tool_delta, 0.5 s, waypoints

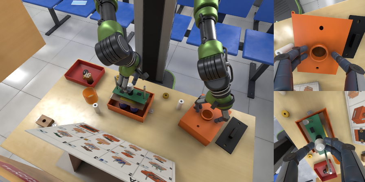R -37 546 406, -4 100 -5, -65 -6 -75, 23, tips 0 -21 146, 12 20 147, -12 20 147. L 277 618 311, -1 100 1, 73 1 -69, 62, tips 0 40 146, 12 -39 147, -12 -39 147. Base. Camera 693, -1 82 57, 100 2 0

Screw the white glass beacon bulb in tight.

R501501501500491645480t500523490i500481492m500481492 L500500500500500500499i500500499m500500500 B500500500
